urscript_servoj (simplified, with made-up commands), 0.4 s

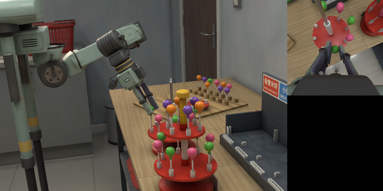R joints -11 108 76 123 96 92 92, 554 -351 156, 44 -17 -88, -42 -91 -3, 22. Torso joints 616. Base. Camera 358 -1520 544, 14 95 -28, 98 -17 -6
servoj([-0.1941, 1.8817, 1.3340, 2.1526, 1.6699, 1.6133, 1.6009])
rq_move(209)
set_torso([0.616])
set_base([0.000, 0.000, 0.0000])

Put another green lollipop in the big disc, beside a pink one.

servoj([-0.1942, 1.8710, 1.3564, 2.1655, 1.6900, 1.6003, 1.5895])
rq_move(218)
set_base([0.000, 0.000, -0.0002])
